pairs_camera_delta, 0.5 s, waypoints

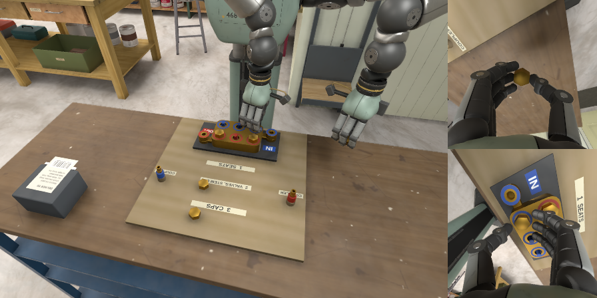R 102 -88 829, 2 70 71, -54 61 -58, 34, tips 0 -27 145, 23 24 147, 0 25 147, -23 24 147. L 341 -33 724, -2 73 68, 68 -49 55, 23, tips 0 20 145, 23 -15 145, 0 -21 147, -23 -16 145. Base. Camera 618, -2 -70 -71

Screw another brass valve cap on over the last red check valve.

R: position x=+0 y=+8 z=+10 rotation rx=-0.3 ry=-15.9 rz=-15.8 grip=-12 thumb thumb_x=+0 thumb_y=+5 thumb_z=+0 index index_x=+0 index_y=-6 index_z=+0 middle middle_x=+0 middle_y=-7 middle_z=+0 ring ring_x=+0 ring_y=-7 ring_z=+0 | L: position x=+0 y=+0 z=+0 grip=-15 thumb thumb_x=+0 thumb_y=-6 thumb_z=-2 index index_x=+0 index_y=+0 index_z=+0 middle middle_x=+0 middle_y=+10 middle_z=-3 ring ring_x=+0 ring_y=+0 ring_z=+0
